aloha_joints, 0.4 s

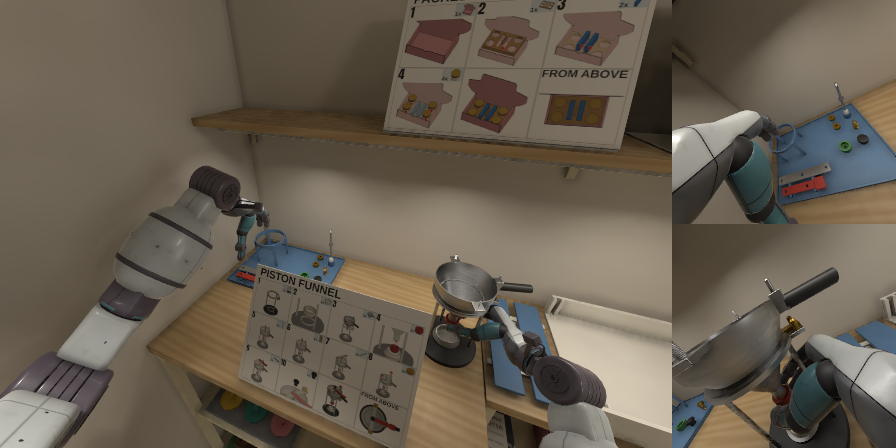R joints 8 14 13 113 49 -53 39, 644 -266 99, 41 78 -47, 88 -47 0, 39, tips 22 28 154, 30 87 155, 5 87 154. L joints 52 36 -21 97 33 -89 18, 780 331 228, 0 7 -100, -100 3 1, 119, tips 22 30 142, 30 -146 143, 5 -146 144. Torso joints 553. Base. Camera 138 9 696, 85 9 -52, 10 -99 0
[0.914, 0.628, -0.371, 1.695, 0.584, -1.556, 0.310, 1.00, 0.022, 0.030, 0.142, 0.030, -0.146, 0.143, 0.005, -0.146, 0.144, 0.137, 0.241, 0.232, 1.979, 0.856, -0.929, 0.681, 0.33, 0.022, 0.028, 0.154, 0.030, 0.087, 0.155, 0.005, 0.087, 0.154, 0.553, 0.000, 0.000, 0.000]

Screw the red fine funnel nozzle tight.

[0.914, 0.628, -0.371, 1.695, 0.584, -1.556, 0.310, 1.00, 0.021, 0.030, 0.141, 0.030, -0.146, 0.143, 0.005, -0.146, 0.144, 0.136, 0.241, 0.232, 1.979, 0.855, -0.928, 0.681, 0.23, 0.022, 0.034, 0.153, 0.030, 0.080, 0.155, 0.005, 0.082, 0.154, 0.553, 0.000, 0.000, 0.001]
